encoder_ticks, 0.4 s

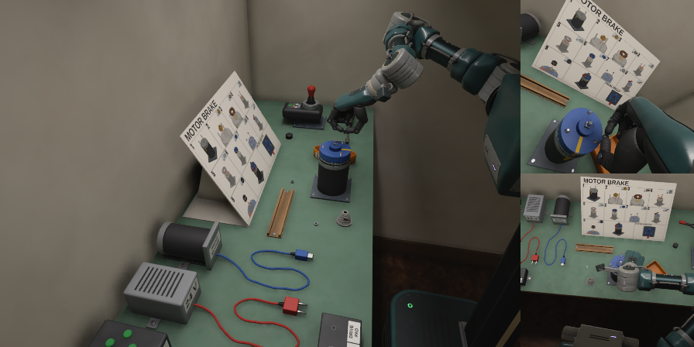R joints 106 44 -91 134 65 -96 99, 446 -72 177, 6 -1 -100, 98 -17 6, 0, tips 18 35 107, 19 55 108, 7 44 67, -10 42 60, -21 40 54. Torso joints 615. Base. Camera 422 813 682, 23 -77 -59, -96 -26 -4
3248,2545,1015,3578,2785,953,3169,0,18,35,107,19,55,108,7,44,67,-10,42,60,-21,40,54,615,0,0,2048

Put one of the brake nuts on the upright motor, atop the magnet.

3248,2549,1015,3579,2785,954,3168,0,19,37,105,19,53,107,7,44,67,-10,42,60,-22,40,54,615,0,0,2048
